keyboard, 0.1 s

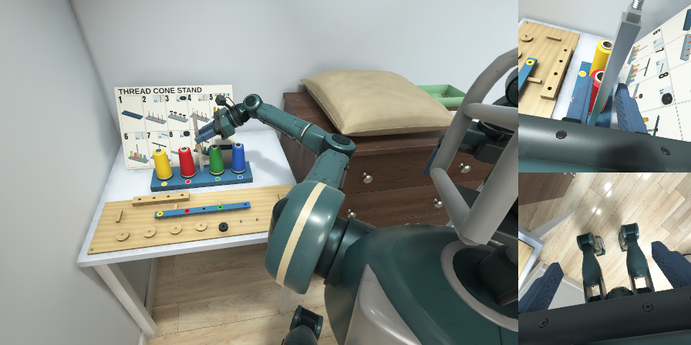R 446 353 400, 0 100 0, 87 0 -50, 110. L -180 475 710, -87 47 -16, -18 0 98, 28. Base. Camera 1417, 3 66 75, 100 -4 0

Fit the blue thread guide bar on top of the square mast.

-
